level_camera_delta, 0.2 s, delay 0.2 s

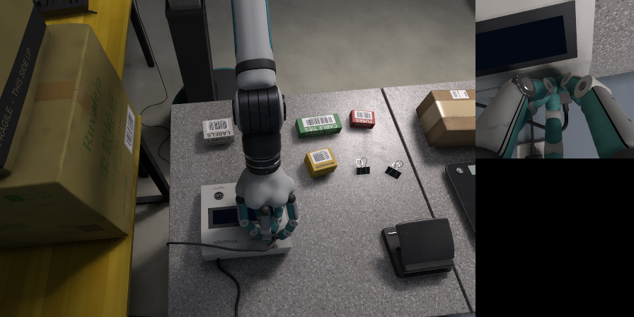R 51 595 157, 10 85 -52, 49 -49 -72, 13, tips 0 -8 146, 10 -1 147, 17 19 149, -8 7 150, -13 -3 146. Camera 683, -1 88 47, 100 1 0

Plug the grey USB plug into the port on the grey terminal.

R501502498500500500487t500502498i493501496m491492495r513496494l503503499
